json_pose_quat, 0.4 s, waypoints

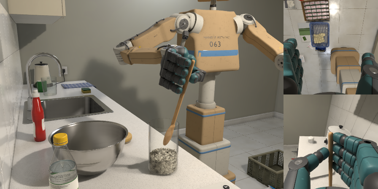R 590 -589 323, 92 -36 -17, -32 -92 21, 6, tips 0 -17 179, 43 15 183, 14 15 183, -14 15 183, -43 15 183. L 653 241 101, 0 0 -100, 0 -100 0, 156, tips 0 97 180, 43 -93 183, 14 -93 183, -14 -93 183, -43 -93 183. Camera 1159 -1005 425, -88 42 -22, 43 90 0
{"right": {"position": [0.590, -0.589, 0.323], "rotation": [0.185, 0.764, -0.062, 0.615], "gripper": 0.006, "thumb": [0.000, -0.017, 0.179], "index": [0.043, 0.015, 0.183], "middle": [0.014, 0.015, 0.183], "ring": [-0.014, 0.015, 0.183], "little": [-0.043, 0.015, 0.183]}, "left": {"position": [0.653, 0.241, 0.101], "rotation": [0.001, -1.000, 0.000, 0.001], "gripper": 0.156, "thumb": [0.000, 0.097, 0.180], "index": [0.043, -0.093, 0.183], "middle": [0.014, -0.093, 0.183], "ring": [-0.014, -0.093, 0.183], "little": [-0.043, -0.093, 0.183]}}

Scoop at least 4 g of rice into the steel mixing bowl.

{"right": {"position": [0.578, -0.596, 0.279], "rotation": [0.178, 0.758, -0.068, 0.623], "gripper": 0.000, "thumb": [0.000, 0.001, 0.171], "index": [0.043, 0.007, 0.179], "middle": [0.014, 0.007, 0.179], "ring": [-0.014, 0.007, 0.179], "little": [-0.043, 0.007, 0.179]}, "left": {"rotation": [0.000, -1.000, 0.000, 0.000]}}
